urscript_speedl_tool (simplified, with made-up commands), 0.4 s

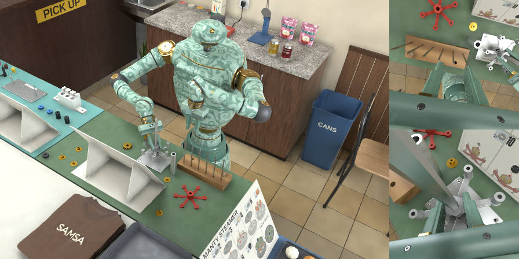R -113 1261 1389, 32 72 -62, -89 0 -46, 28. L 54 1061 1302, -5 100 -7, -84 0 54, 34. Base. Camera 1356, 4 63 77, 100 -6 0

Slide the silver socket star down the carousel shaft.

right: speedl(in_tool([-0.014, 0.004, 0.016, -0.02, 0.02, -0.01]), a=5)
right: rq_move(215)
left: speedl(in_tool([0.000, 0.000, 0.000, 0.00, 0.00, 0.00]), a=5)
left: rq_move(177)
set_base([0.000, 0.000, 0.000])
